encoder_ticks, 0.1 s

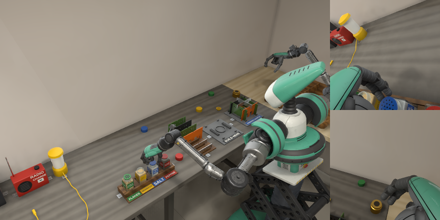R joints -10 85 67 110 106 -81 33, 446 -358 301, 14 45 -88, 99 -5 13, 60, tips 16 9 125, 24 84 125, 6 84 125, -10 41 66, -22 39 59. L joints 122 113 -91 103 68 -76 29, 382 647 103, 0 0 -100, -75 -66 0, 36, tips 15 -20 124, 24 -71 126, 6 -71 125, -10 -42 56, -22 -42 51. Torso joints 167. Base. Camera -500 1246 1130, 66 -51 -56, -61 -79 0
1935,3015,2812,3302,3253,1121,2423,60,16,9,125,24,84,125,6,84,125,-10,41,66,-22,39,59,3439,3333,1016,3214,2825,1186,2383,36,15,-20,124,24,-71,126,6,-71,125,-10,-42,56,-22,-42,51,167,0,0,2048

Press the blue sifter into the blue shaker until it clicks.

1935,3015,2812,3302,3253,1122,2422,60,15,9,125,24,84,125,6,84,125,-10,41,66,-21,39,59,3440,3327,1030,3209,2829,1173,2378,52,15,-13,124,24,-79,125,6,-81,125,-10,-41,62,-22,-40,55,167,0,0,2048
